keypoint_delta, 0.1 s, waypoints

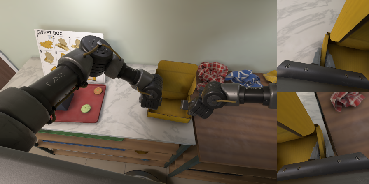R 277 645 397, 11 82 56, 98 0 -19, 17. L 71 642 438, 9 81 58, 98 3 -20, 14. Base. Head 11 53. Camera 671, 0 80 61, 100 0 0

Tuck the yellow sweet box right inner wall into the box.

R498509499512495507503493508 L500507501501498502501498502 B500500500 E503499
